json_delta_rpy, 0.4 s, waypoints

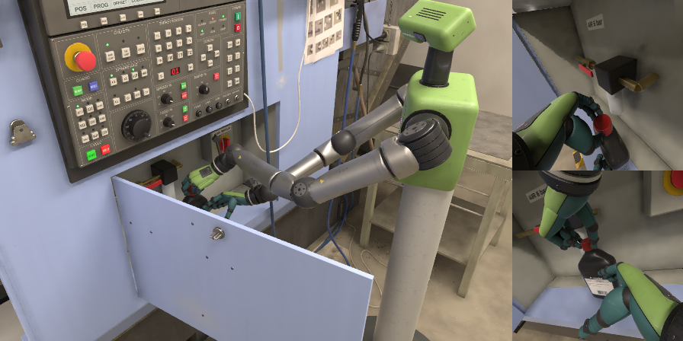R 701 163 136, 44 68 -58, 88 -47 11, 96, tips 15 -12 123, 21 106 124, 3 107 125, -13 107 122, -28 104 102. L 790 152 222, 42 -15 -89, -58 -81 -13, 29, tips 10 -27 123, 24 -72 125, 6 -68 125, -10 -43 56, -22 -41 51. Camera 99 1254 1069, 32 -80 -51, -93 -36 -1

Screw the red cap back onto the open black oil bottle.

{"right": {"position": {"x": 1.4, "y": -0.8, "z": 0.1}, "rotation": {"roll": 0.0, "pitch": 0.0, "yaw": 0.1}, "thumb": {"thumb_x": -0.1, "thumb_y": 0.2, "thumb_z": 0.1}, "index": {"index_x": 0.1, "index_y": 0.0, "index_z": 0.0}, "middle": {"middle_x": 1.4, "middle_y": 4.1, "middle_z": 0.0}}, "left": {"position": {"x": -0.2, "y": 0.5, "z": -2.0}, "rotation": {"roll": 0.3, "pitch": 0.1, "yaw": 0.1}, "grip": 0.14, "thumb": {"thumb_x": 5.0, "thumb_y": -32.0, "thumb_z": -12.0}, "index": {"index_x": -3.0, "index_y": 23.3, "index_z": -7.0}, "middle": {"middle_x": -0.3, "middle_y": 17.1, "middle_z": -7.0}, "ring": {"ring_x": -0.1, "ring_y": -0.3, "ring_z": -0.2}, "little": {"little_x": 0.4, "little_y": 0.2, "little_z": 0.5}}}
